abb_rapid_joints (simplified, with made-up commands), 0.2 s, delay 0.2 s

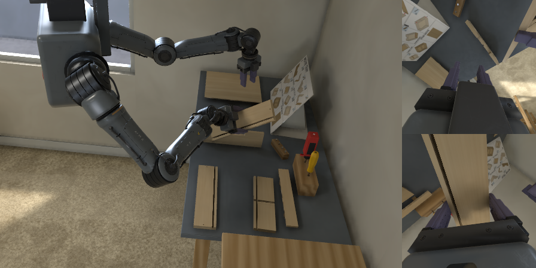R joints 34 26 -59 94 5 -42 90, 645 -32 235, 85 31 -43, 2 79 61, 85. L joints 63 -9 -3 45 -26 -103 -36, 715 120 333, 13 5 -99, -93 -34 -14, 42. Torso joints 541. Base. Camera 44 -1272 1192, 26 75 -61, 96 -26 8
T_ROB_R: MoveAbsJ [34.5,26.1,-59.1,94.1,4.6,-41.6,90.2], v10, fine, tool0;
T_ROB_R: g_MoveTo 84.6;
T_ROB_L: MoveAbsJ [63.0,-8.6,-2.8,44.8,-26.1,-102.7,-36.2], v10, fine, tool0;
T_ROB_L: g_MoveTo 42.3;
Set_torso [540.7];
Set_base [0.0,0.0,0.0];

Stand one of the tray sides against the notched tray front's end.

T_ROB_R: MoveAbsJ [32.2,13.5,-56.8,78.6,20.6,-20.6,99.6], v400, fine, tool0;
T_ROB_R: g_MoveTo 74.6;
T_ROB_L: MoveAbsJ [63.0,-8.6,-2.8,44.8,-26.0,-102.6,-36.1], v10, fine, tool0;
Set_base [0.0,0.1,0.0];
